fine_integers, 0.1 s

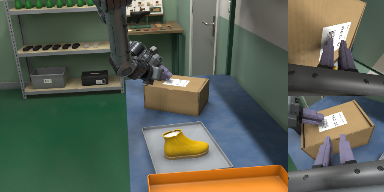R 344 -254 206, 66 61 -44, 68 -74 0, 18. L 423 -98 143, 66 -49 -57, 45 -35 82, 14. Base. Camera 0 -1460 653, 20 90 -39, 97 -23 -4
34385,-25449,20557,-22182,-8664,-13857,1815,42274,-9850,14258,19987,9921,5265,1400,0,0,0

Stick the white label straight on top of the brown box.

34346,-25395,20573,-22179,-8659,-13853,1815,43340,-10708,15670,20089,9981,5199,1400,-4,-11,0
